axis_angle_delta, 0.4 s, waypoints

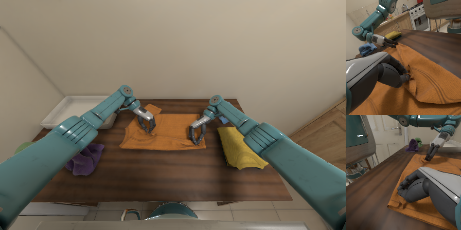R 432 -126 824, -71 0 -71, 0 100 0, 0, tips 16 46 121, 23 56 125, 3 53 123. L 501 138 828, -34 0 -94, 16 98 -6, 0, tips 18 -45 121, 21 -59 125, 5 -53 123. Base. Head 0 49. Camera 149 0 1353, 66 0 -75, 0 -100 0

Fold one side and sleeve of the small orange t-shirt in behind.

right position: -0.2 0.0 0.5; rotation: -0.82 -0.08 -0.57 0.1; thumb: 0.4 2.7 -1.5; index: -0.4 -2.4 -1.2; middle: 0.1 -0.9 -0.5
left position: -0.5 0.0 0.9; rotation: 0.76 -0.55 0.33 0.1; thumb: 0.1 -2.7 -1.5; index: -0.2 2.5 -1.2; middle: 0.0 0.7 -0.4
head: 0.1 0.0
